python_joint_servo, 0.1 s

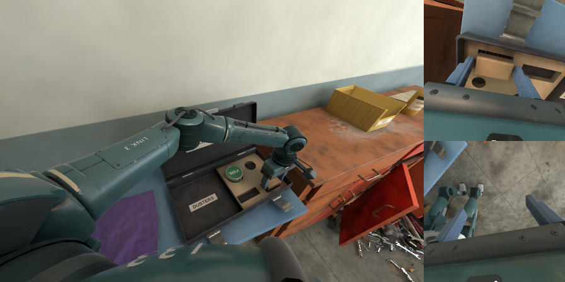R joints 111 76 -87 123 108 -107 35, 334 -320 292, 0 0 -100, 26 -97 0, 110. L joints 81 -4 -100 61 86 -77 -67, 494 -70 46, 1 0 -100, -74 68 -1, 73. Torso joints 438. Base. Head 20 41. Camera 108 29 534, 71 26 -66, 35 -94 0
right.servo_j([1.940, 1.332, -1.513, 2.155, 1.883, -1.871, 0.612])
right.gripper.move(0.110)
left.servo_j([1.414, -0.067, -1.751, 1.058, 1.508, -1.341, -1.168])
left.gripper.move(0.073)
torso.move(0.438)
base.move(0.000, 0.000, 0.000)
head.move(0.352, 0.720)

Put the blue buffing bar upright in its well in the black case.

right.servo_j([1.931, 1.336, -1.519, 2.164, 1.872, -1.859, 0.613])
left.servo_j([1.459, 0.035, -1.747, 1.241, 1.514, -1.367, -1.075])
torso.move(0.443)
head.move(0.350, 0.720)
